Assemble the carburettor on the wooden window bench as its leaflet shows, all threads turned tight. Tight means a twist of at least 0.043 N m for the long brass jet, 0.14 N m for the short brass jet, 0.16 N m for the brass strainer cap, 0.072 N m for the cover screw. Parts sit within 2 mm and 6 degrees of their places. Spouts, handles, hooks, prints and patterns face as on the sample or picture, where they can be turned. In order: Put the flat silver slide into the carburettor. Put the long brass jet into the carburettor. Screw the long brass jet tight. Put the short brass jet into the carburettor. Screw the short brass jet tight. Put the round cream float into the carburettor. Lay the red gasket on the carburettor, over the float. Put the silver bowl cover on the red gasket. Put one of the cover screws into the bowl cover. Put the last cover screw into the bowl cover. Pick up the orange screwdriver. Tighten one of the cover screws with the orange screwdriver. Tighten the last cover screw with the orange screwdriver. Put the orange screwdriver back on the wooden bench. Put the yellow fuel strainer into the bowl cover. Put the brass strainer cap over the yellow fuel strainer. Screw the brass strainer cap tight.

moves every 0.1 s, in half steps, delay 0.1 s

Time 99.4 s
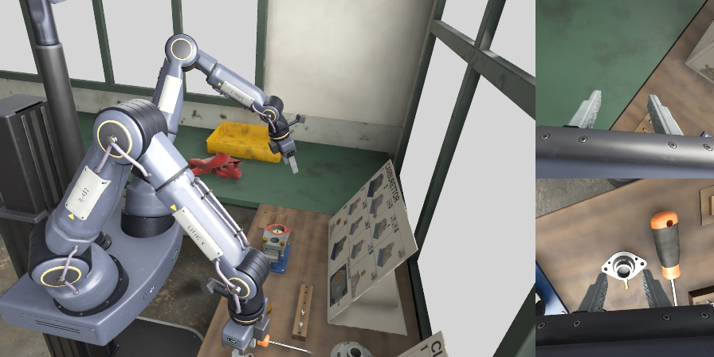C531 R497680371500600500541500591046e446564390 L528655535535593513536500407062e439563533

hold
hold
L497498497
hold
hold
R499504499500498500500
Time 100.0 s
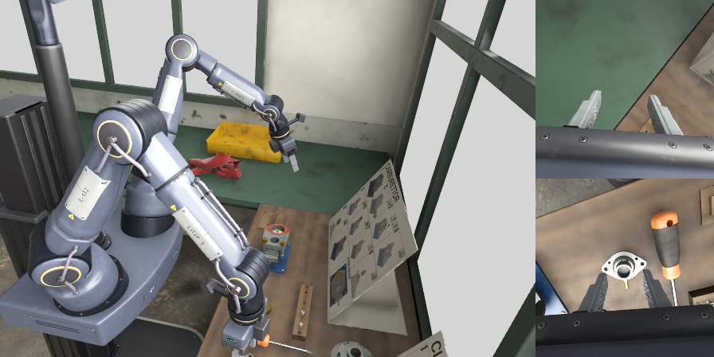C531 R497680371500600500541500591046e446564390 L529655537535593514537500407062e439563533

R497512497500494500500
R497520497500492500500
R497526497500492500500e518514501
R499526499500494500500
R499522499
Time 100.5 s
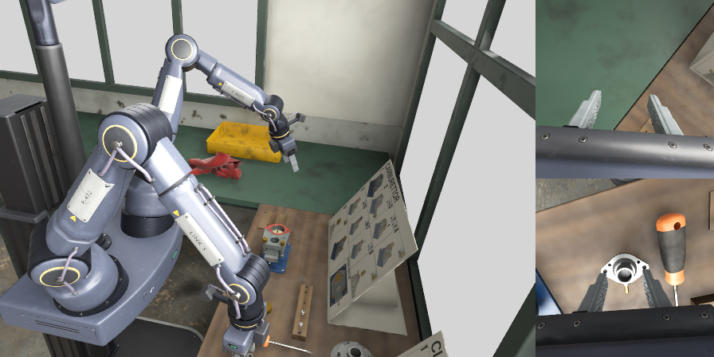C531 R497684370500600500537500593046e449566390 L529655536535593514537500407062e439563533

R499516499
R499510499
hold
hold
R497500500500500500460
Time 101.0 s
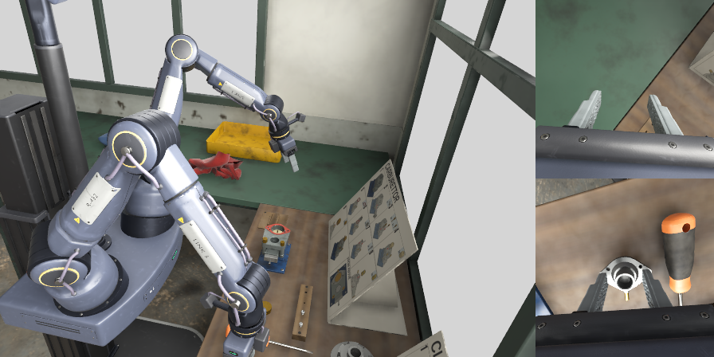C531 R497688370500600500536500593046e452568390 L529655537535593514537500407062e439563533

R497500500500500500460
R499500499500500500460
hold
hold
R497498500500500500466
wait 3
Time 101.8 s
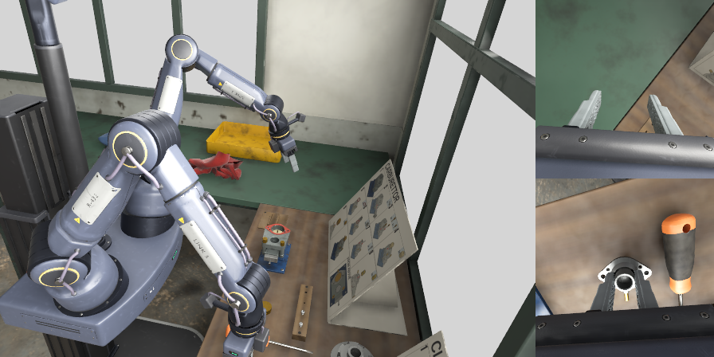C531 R497688370500600500536500593025e452569390 L529655536535593514537500407062e439563533

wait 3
R499492499
R500482500501498499500
R500462506501494499500
R500446514500486500500
R504434533500474500500
R510430549500464500500
